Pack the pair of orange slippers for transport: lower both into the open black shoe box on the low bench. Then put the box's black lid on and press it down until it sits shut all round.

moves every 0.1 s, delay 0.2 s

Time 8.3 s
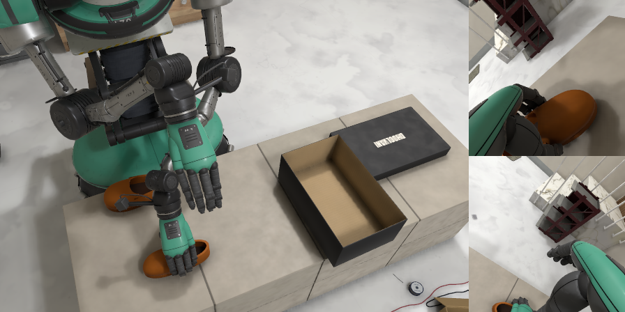C551 R479662362500600500536500407096t515488623i521606624m504606625r487607622l472604602e406665409 L455743357500600500472500596054t515486624i521417625m504417625r488418621l473419609e484676456

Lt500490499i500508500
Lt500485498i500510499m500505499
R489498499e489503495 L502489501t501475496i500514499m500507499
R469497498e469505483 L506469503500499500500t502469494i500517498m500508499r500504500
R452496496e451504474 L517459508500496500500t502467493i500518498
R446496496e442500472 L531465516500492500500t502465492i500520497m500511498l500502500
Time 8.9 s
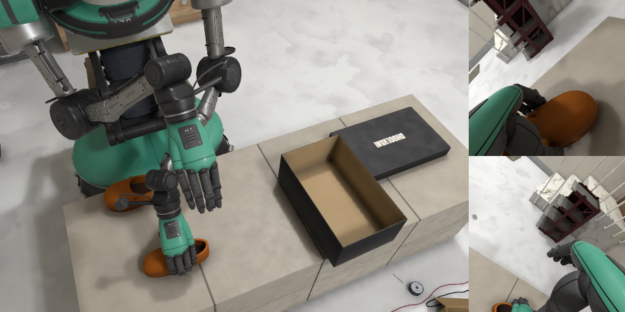C551 R478662362500600500537500407096t515488623i521606624m504606625r487607622l472604602e405665408 L455741357500600500472500596057t515489625i521417625m504417625r488418621l473419609e484676457

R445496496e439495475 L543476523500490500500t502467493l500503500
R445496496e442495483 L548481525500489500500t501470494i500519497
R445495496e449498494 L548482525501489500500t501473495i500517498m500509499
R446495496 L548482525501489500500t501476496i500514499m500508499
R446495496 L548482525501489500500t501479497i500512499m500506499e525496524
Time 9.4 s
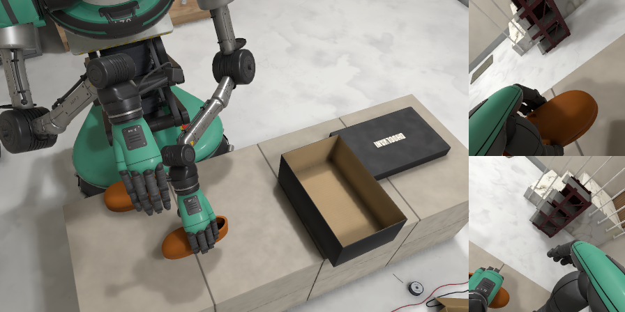C551 R453660360501600499537499407096t515488623i521606624m504606625r487607622l472604602e378665397 L470726365499600499461501592054t515487624i521418625m504418625r488419622l473422609e495678467

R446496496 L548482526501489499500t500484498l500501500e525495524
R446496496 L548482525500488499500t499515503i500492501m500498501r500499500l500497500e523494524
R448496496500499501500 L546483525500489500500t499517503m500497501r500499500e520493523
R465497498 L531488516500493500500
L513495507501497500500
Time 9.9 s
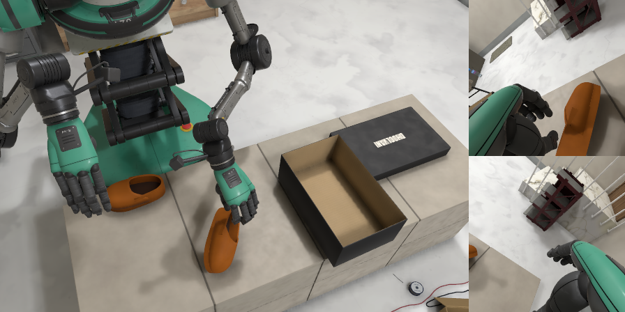C551 R426658358501600500537499407096t515488623i521606624m504606625r487607622l472604602e356666401 L493717377500600499444500583030t516471623i521429625m504424625r488422621l473422609e507676479

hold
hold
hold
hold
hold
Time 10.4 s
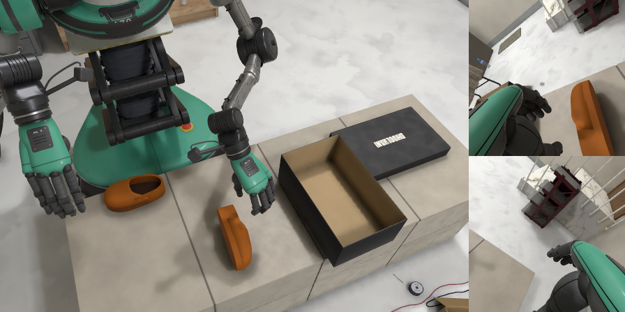C551 R417658357500600499538500407096t515488623i521606624m504606625r487607622l472604602e349666404 L501715381499600500439500579047t515484625i521422626m504422625r488421621l473419609e511675483

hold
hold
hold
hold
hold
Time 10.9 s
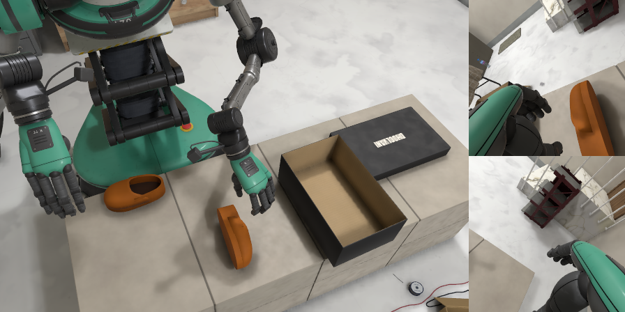C551 R417658357500600499537500407096t515488623i521606624m504606625r487607622l472604602e349666404 L501715381500600500439500579048t515484625i521422626m504422625r488421621l473419609e511675483

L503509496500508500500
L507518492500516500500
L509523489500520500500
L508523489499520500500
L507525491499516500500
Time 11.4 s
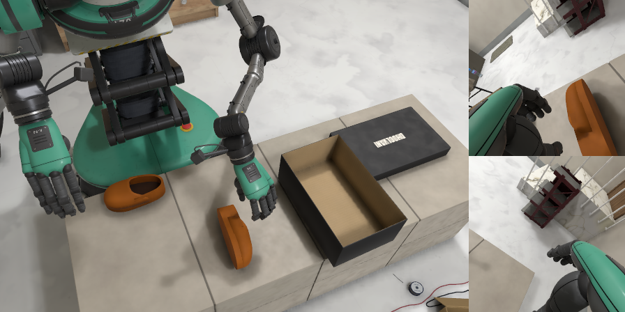C551 R417658357500600499537500407096t515488623i521606624m504606625r487607622l472604602e349666404 L502718380500600500447499585048t515484625i521422626m504422625r488421621l473419609e512674483

L505526494499512500500
L496523495
L487516494
L479508493
L477503493
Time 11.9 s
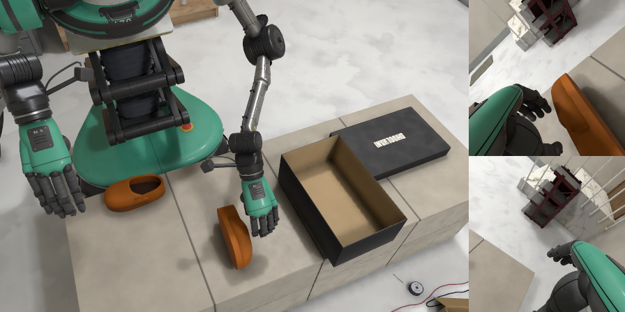C551 R417658357500600499537500407096t515488623i521606624m504606625r487607622l472604602e349666404 L504731375499600500469500595048t515484625i521422626m504422625r488421621l473419609e515672482

L477500493
L478496492
L482485494
L487475496e502498493
L495479498e505497495
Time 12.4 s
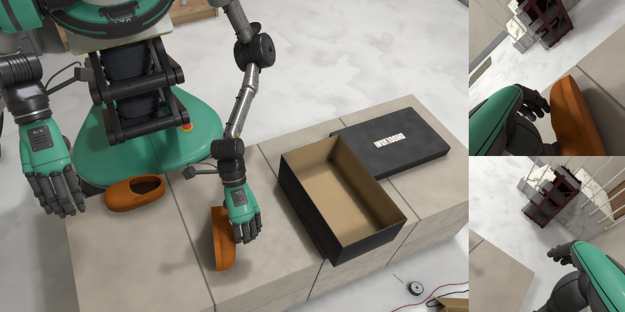C551 R417658357500600499537500407096t515488623i521606624m504606625r487607622l472604602e349666404 L493731371500600500469500595048t515484625i521422626m504422625r488421621l473419609e509676478

hold
L500499500
L500499500
hold
hold
